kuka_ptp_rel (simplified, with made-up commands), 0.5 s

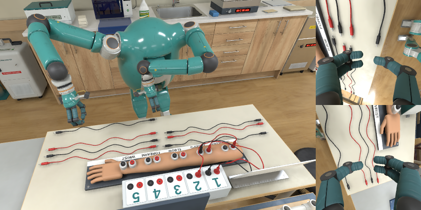R joints 69 126 -60 121 114 -53 32, 397 -446 177, 28 11 -95, 92 -30 24, 21, tips 0 -20 129, 12 18 130, -12 19 130. L joints 109 15 -78 107 73 -99 109, 352 -94 90, 28 11 -95, -96 11 -27, 22, tips 0 20 130, 12 -19 131, -12 -19 131. Torso joints 425. Base. Camera 1050 -325 780, -70 25 -67, 35 94 -1

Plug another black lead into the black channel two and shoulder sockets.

R: PTP_REL {A1 -7.09, A2 7.94, A3 -13.08, A4 4.76, A5 -13.75, A6 11.95, A7 -4.41}
R: GRIP(21.5)
L: PTP_REL {A1 2.11, A2 -6.07, A3 -3.99, A4 -5.70, A5 2.78, A6 1.25, A7 -1.36}
L: GRIP(21.6)
